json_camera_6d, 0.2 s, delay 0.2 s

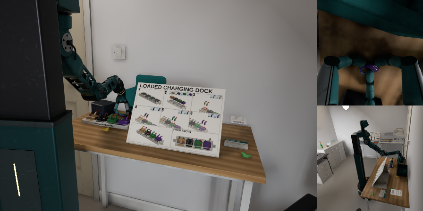R -214 70 1381, 7 98 17, -55 18 -82, 24, tips 0 -20 137, 18 10 137, -18 10 136. Base. Camera 446, 3 -96 -27
{"arm": {"position": [-0.214, 0.070, 1.381], "rotation": [0.834, 0.038, -0.550, -0.547, 0.183, -0.817], "gripper": 0.024, "thumb": [0.000, -0.020, 0.137], "index": [0.018, 0.010, 0.137], "middle": [-0.018, 0.010, 0.136]}, "base": [0.000, 0.000, 0.000]}

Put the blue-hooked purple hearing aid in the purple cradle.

{"arm": {"position": [-0.214, 0.070, 1.381], "rotation": [0.834, 0.037, -0.550, -0.547, 0.183, -0.817], "gripper": 0.010, "thumb": [0.000, -0.012, 0.137], "index": [0.011, 0.006, 0.137], "middle": [-0.012, 0.007, 0.136]}, "base": [0.000, 0.000, 0.000]}
